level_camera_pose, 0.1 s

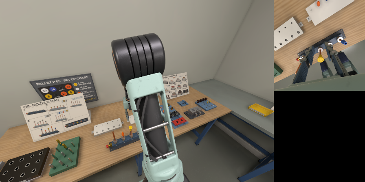R -41 552 465, 0 100 0, 99 0 11, 39. Base. Camera 740, 0 55 83, 100 0 0
R490638366500600500599500511039 B500500500

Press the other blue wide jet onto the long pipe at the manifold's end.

R493642379500600500600500503039
